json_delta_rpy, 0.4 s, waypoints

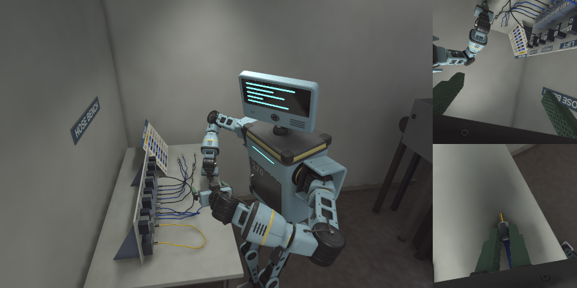R 160 -473 23, -26 -42 -87, -85 52 0, 14. L 437 106 451, -15 -93 -33, 99 -15 0, 110. Base. Camera 761 833 1085, -38 -78 -49, -90 44 1

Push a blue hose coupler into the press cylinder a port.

{"right": {"position": {"x": 50.9, "y": 28.7, "z": 50.6}, "rotation": {"roll": 5.2, "pitch": 8.5, "yaw": 5.0}, "grip": 0.00}, "left": {"position": {"x": -0.1, "y": 0.0, "z": 0.1}, "rotation": {"roll": 0.1, "pitch": 0.0, "yaw": 0.0}}, "base": {"forward": 0.2, "left": 0.0, "turn_left": 0.0}}
